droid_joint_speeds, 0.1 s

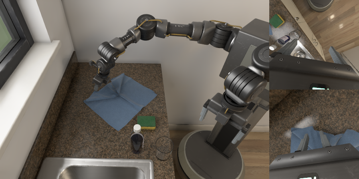R joints 98 54 -120 58 -66 -4 -17, 578 -670 61, 14 -34 -93, -92 -39 0, 38. L joints 143 -11 -140 84 -29 56 -166, 527 -3 308, 0 0 -100, 0 100 0, 110. Torso joints 794. Camera 974 50 850, -49 -50 -72, -72 69 1

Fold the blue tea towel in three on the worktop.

[-0.44, -0.75, -0.14, -1.72, -0.13, 0.52, 0.14, 0.66, 0.01, 0.02, 0.01, 0.03, 0.00, -0.01, 0.00, 0.00, -0.001]
